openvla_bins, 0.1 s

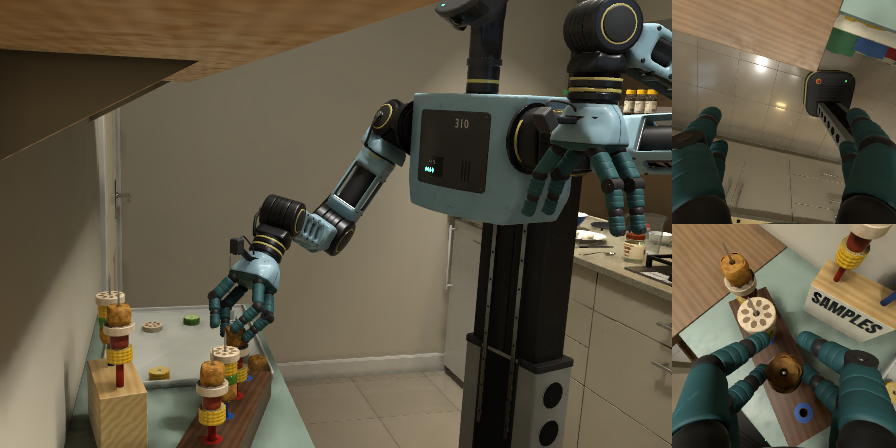R -173 171 1102, -35 84 -40, -86 -13 48, 24, tips 19 -20 131, 19 20 131, -19 22 131, -19 -22 132. L 298 -12 810, -4 98 18, -50 -18 85, 112, tips 19 66 131, 19 -66 131, -19 -66 131, -19 66 131. Base. Camera 548, 4 -98 -18

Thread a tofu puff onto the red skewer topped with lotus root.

128 128 128 128 128 128 56 128 128 128 128 128 128 128 128 128 128 128 127 128 128 128 128 128 128 255 128 128 128 128 128 128 128 128 128 128 128 128 128 128 128
